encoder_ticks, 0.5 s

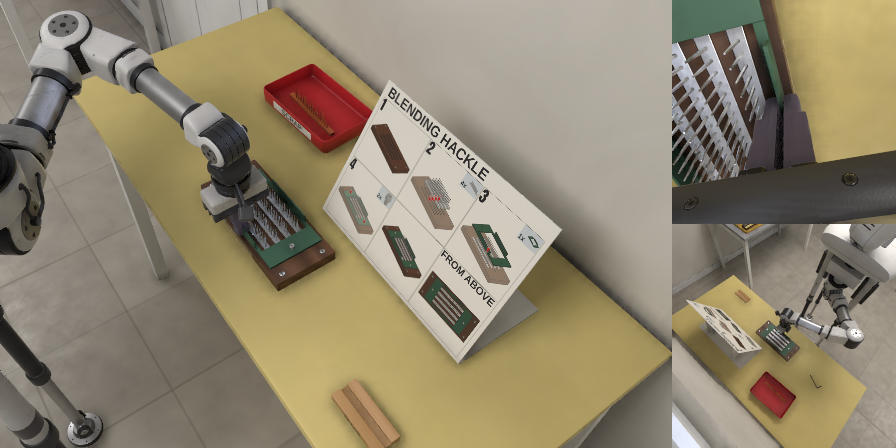R joints -52 102 91 130 82 82 13, 601 -81 44, 2 1 -100, -100 0 -2, 3. Torso joints 558. Base. Camera 298 -818 1008, 37 51 -78, 81 -58 0
1452,3204,3078,3527,2984,2984,2198,3,558,0,0,2048

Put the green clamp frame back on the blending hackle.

1452,3203,3080,3526,2986,2983,2198,15,558,0,0,2048
